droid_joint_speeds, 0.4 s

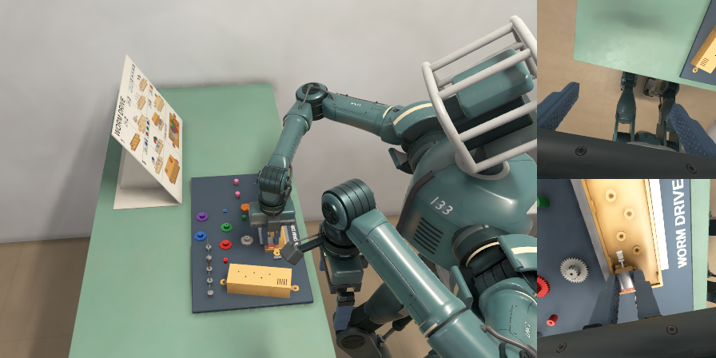R joints 81 47 -94 112 -100 83 -24, 411 -180 35, 0 0 -100, -100 0 0, 19. L joints 131 51 -97 111 -57 103 -117, 359 208 327, 0 0 -100, 0 -100 0, 110. Torso joints 345. Base. Camera 544 720 1047, -10 -74 -66, -99 11 2

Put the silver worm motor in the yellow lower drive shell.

[0.00, 0.01, 0.00, 0.00, 0.00, 0.00, 0.00, 0.69, 0.00, 0.00, 0.00, 0.00, 0.00, 0.00, 0.00, 0.00, 0.000, 0.000, 0.000, 0.000]
